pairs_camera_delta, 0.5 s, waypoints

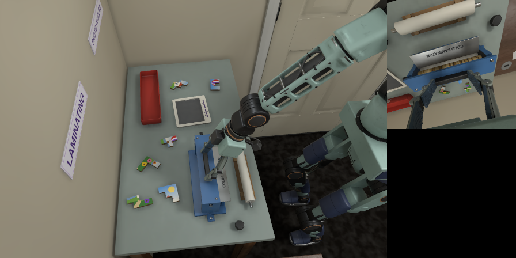R 46 113 890, -39 57 73, 9 81 -58, 89. Base. Camera 925, -2 -58 -82

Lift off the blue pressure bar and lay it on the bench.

position x=+5 y=-41 z=-25 rotation rx=+0.0 ry=-0.1 rz=+0.1 grip=-11 | base forward=+0 left=+0 turn_left=+0.0
